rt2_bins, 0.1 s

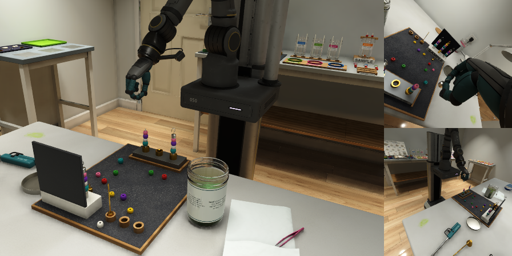R 447 -82 919, 8 -1 -100, 99 -14 8, 0, tips 15 32 90, 16 44 92, 6 37 57. Base. Camera 1120 427 1201, -82 -41 -40, -46 89 4

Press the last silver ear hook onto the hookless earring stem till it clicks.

0 129 132 122 128 128 128 253 128 128 128 128 128 128 128 128 128 128 128 128
